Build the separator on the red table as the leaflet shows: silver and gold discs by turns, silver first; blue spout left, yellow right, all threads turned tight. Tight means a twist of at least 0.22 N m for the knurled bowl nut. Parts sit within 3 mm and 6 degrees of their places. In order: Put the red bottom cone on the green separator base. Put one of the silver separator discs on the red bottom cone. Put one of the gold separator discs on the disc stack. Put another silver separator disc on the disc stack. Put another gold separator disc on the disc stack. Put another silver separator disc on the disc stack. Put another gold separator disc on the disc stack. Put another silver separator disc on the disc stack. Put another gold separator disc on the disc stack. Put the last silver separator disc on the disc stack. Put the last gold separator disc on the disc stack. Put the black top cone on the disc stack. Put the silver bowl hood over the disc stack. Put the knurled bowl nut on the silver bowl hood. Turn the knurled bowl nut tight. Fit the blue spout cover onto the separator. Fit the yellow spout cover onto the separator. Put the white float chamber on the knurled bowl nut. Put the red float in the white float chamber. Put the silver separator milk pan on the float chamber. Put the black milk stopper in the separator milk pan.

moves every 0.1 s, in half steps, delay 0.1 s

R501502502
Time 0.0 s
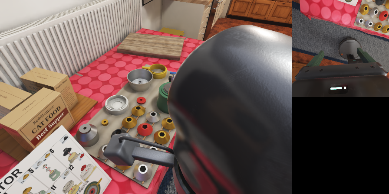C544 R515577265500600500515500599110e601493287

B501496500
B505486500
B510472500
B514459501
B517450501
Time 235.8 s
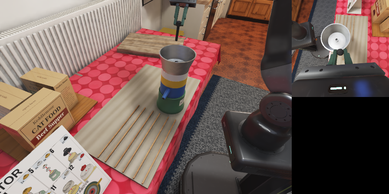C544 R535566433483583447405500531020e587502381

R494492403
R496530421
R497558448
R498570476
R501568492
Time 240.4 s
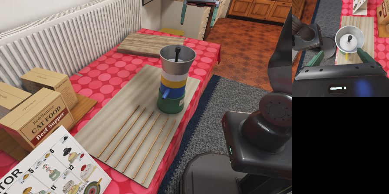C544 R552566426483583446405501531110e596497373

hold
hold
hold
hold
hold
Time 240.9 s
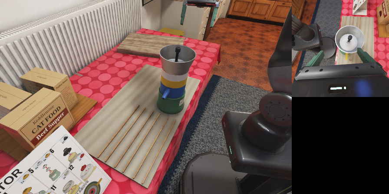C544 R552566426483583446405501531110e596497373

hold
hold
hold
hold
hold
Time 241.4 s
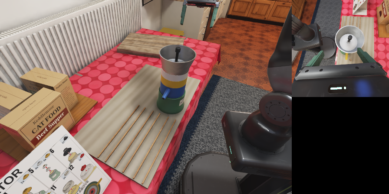C544 R552566426483583446405501531110e596497373

done
